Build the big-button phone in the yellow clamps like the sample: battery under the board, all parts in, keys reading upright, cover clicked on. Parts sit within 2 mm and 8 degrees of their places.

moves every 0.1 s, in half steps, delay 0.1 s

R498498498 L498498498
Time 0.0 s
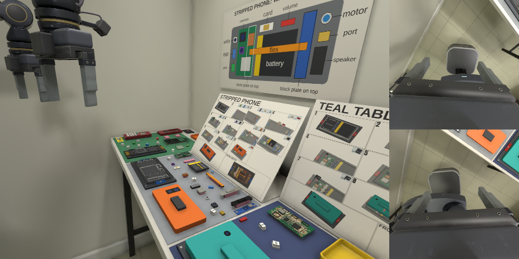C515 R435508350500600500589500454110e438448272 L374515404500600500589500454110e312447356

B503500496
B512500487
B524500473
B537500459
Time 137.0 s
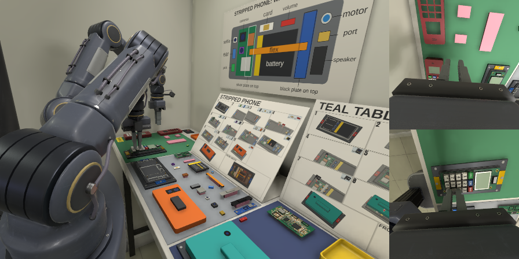C515 R439571447500600500587500548008e467482379 L451559506500600500549500413018e415461448

R500502498
hold
hold
R500498498500500500506
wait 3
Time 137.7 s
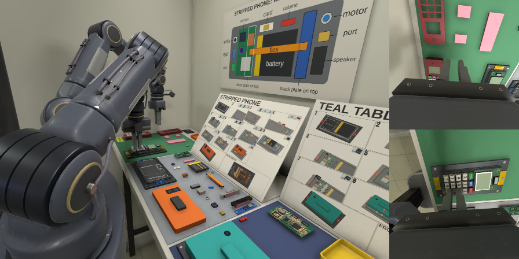C515 R439572447500600500587500548008e467483380 L451559506500600500549500413018e415461448

hold
hold
hold
hold
R498478496
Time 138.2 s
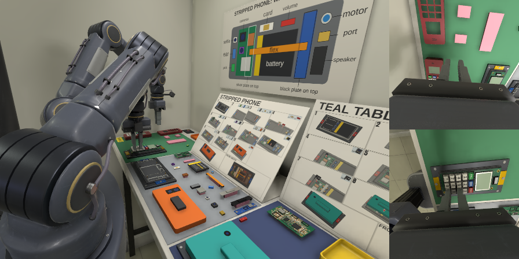C515 R439572447500600500587500548014e467483380 L451559506500600500549500413018e415461448

R500454494
R510428477
R522418452500500500540 L502498500500500500540
R541438418500500500540 L509500513500500500540
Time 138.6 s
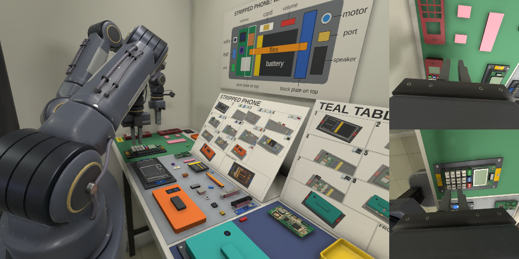C515 R440564445500600500587500548014e468479377 L451559506500600500549500413018e415461448

R553476391500500500540e559440415 L519504535500498500540
R564496376500500500540e564446404 L532512566500494500540
R564500374500500500540 L543518589500492500500
R564500372498500500540 L548532598500494500500
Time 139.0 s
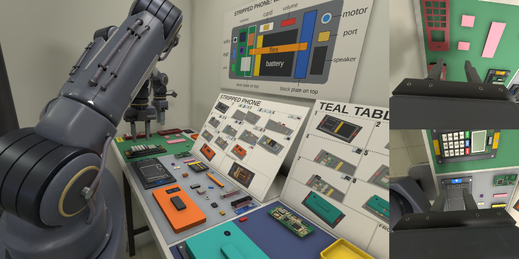C515 R452556422500600501587500548053e481463354 L456561516500600500551500414064e422471456

R562500374498500500540 L543542585502494500500
R562498374498500500535 L527546554
R562498372 L512540523
R562498372 L500524504
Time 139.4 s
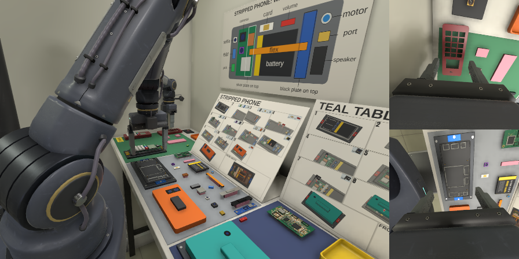C515 R463556401500600500588500548103e486457337 L464569530500600499554500416068e429485464

R564500372 L498508498
R562500374
R560500377
R560500381
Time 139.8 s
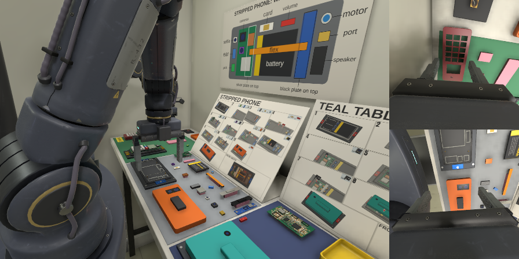C515 R476556375500600500587500548110e485451312 L464572531500600500554500416068e429487465

R555504391
R540512420
R522518454
R510514481
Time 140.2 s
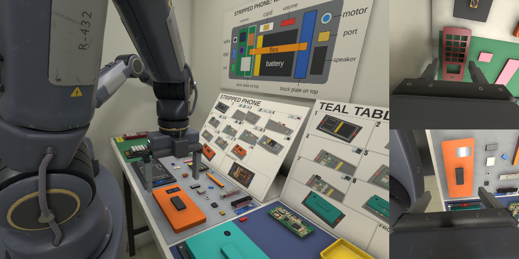C515 R487557354500600500588500548110e475449294 L464572531500600500554500416068e429487465

hold
hold
R498498498
hold
hold
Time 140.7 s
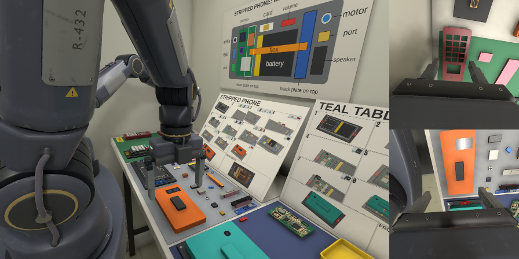C515 R489559351500600500587500548110e475449294 L464572531500600500554500416068e429487465

L502510498
L504522500
L502528498
L500522498
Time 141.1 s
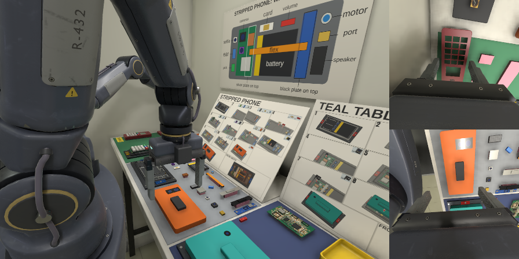C515 R489559351500600500588500548110e475449294 L464575531500600500554500416068e430488466

L500512498
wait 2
L498498498500500500460
L498498498500500500460
L498498498500500500460
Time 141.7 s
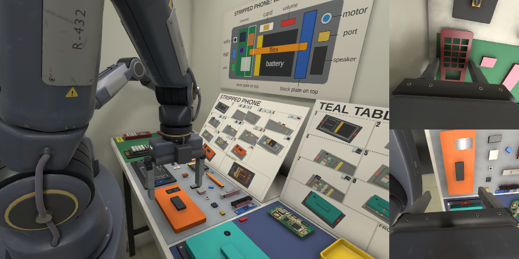C515 R489559351500600500588500548110e475449294 L464577531500600500554500416068e430490466

hold
L500498498500500500460
L500498498500500500490
L500498498500500500490
L498498498500500500490
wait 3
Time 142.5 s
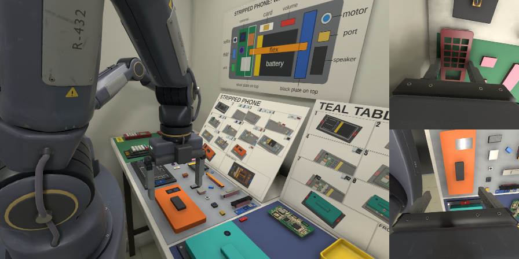C515 R489559351500600500588500548110e475449294 L464577531500600500554500416059e430490467

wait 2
L500476496
L497454490500492500500
L491438467500464500500
L485444439500432500500
L481462417500408500500
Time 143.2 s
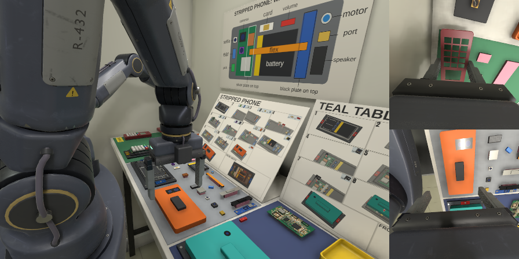C515 R489559352500600500588500548110e475449294 L463569527500600500567500426059e429479461

L476482408500396500500
L474496406500392500500
L476498408498394500500
L476498406498390500500
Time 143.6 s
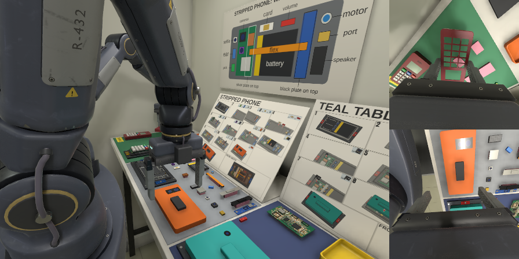C515 R489559351500600500588500548110e475449294 L459566511500600501598500479059e427468451

L476498406498390500500
L474498406500392500500
L474498404500390500500e500462432
L476498408500392500500
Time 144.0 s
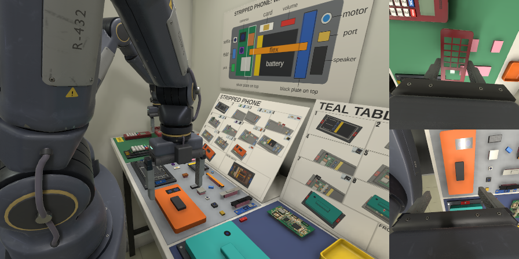C515 R489559351500600500588500548110e475449294 L454566490500600500579499562059e426456434

L476498408498392500500
L474498408498392500500
L474498406500392500500
L476500410500396502500
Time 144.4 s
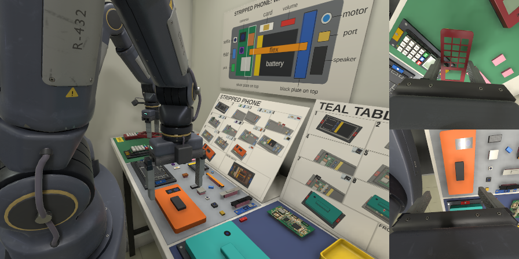C515 R489559351500600500588500548110e475449294 L450566473501600500523500597059e425451424

L479504415498402502500
L483512439498428500500
L489518463500456500500
L495514484500480500500
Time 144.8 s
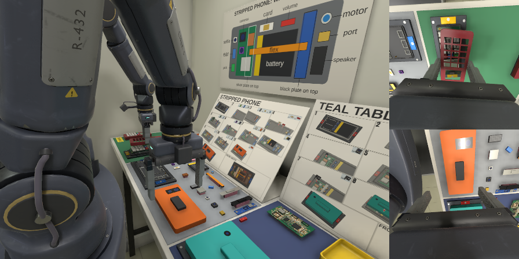C515 R489559351500600500588500548110e475449294 L446567457500600500459500591059e426449410

L498504494
hold
hold
hold
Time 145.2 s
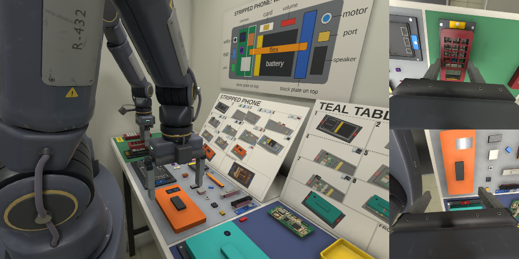C515 R489559351500600500588500548110e475449294 L445569455500600500451500587059e428449409

L500508498
L498516498
L498520498
L498516500
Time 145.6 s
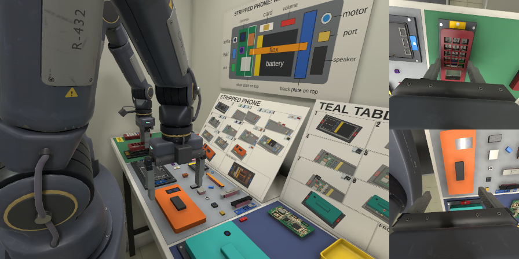C515 R489559351500600500588500548110e475449294 L445571455500600500451500587059e429450410

L498514500
L498512498
L498508498
hold
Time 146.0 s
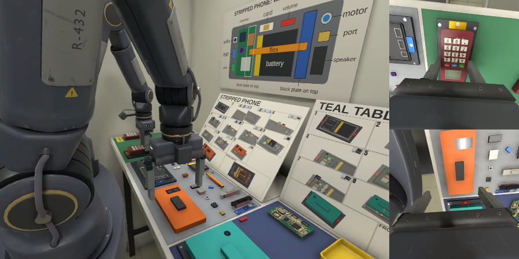C515 R489559351500600500588500548110e475449294 L445574455500600500451500587059e431451413

hold
L500504500
L500508500
L500512500
L498516500
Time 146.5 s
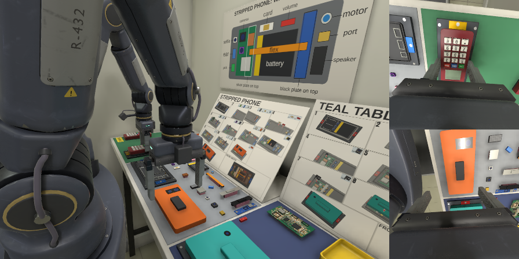C515 R489559351500600500588500548110e475449294 L445574455500600500451500587059e432451413

hold
L498514498
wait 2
L498510498
L498504498
L498498498
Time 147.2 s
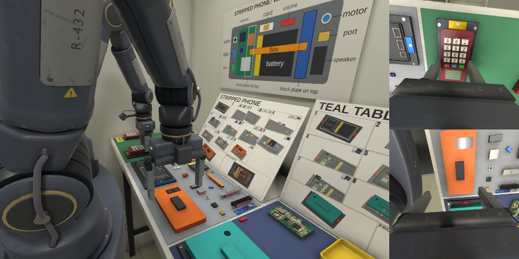C515 R489559351500600500588500548110e475449294 L445574455500600500451500587059e432451413

L498494498
hold
hold
hold
hold
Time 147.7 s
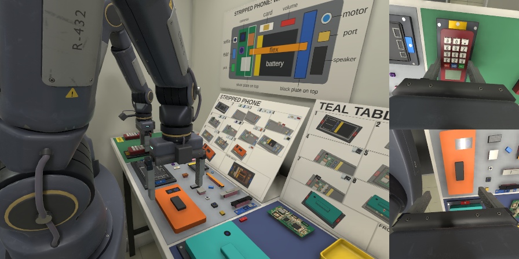C515 R489559351500600500588500548110e475449294 L445574455500600500451500587059e431451413

L498498498
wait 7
L498498498500500500515
hold
hold
hold
L500500500
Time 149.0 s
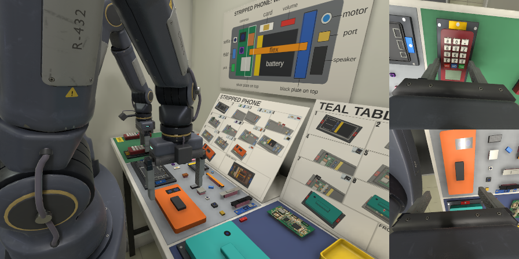C515 R489559351500600500588500548110e475449294 L445574455500600500451500587072e431451413

hold
hold
L498498500
hold
hold
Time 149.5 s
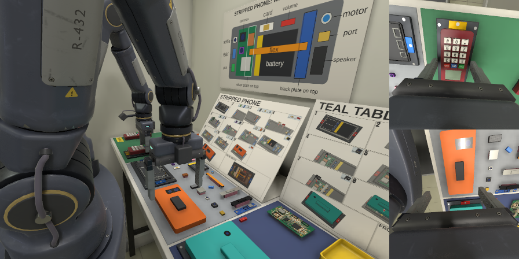C515 R489559351500600500588500548110e475449294 L445574455500600500451500587074e432451413

L500496498500500500516
L498476498
L496450496
L483422491
L470404482500500500526
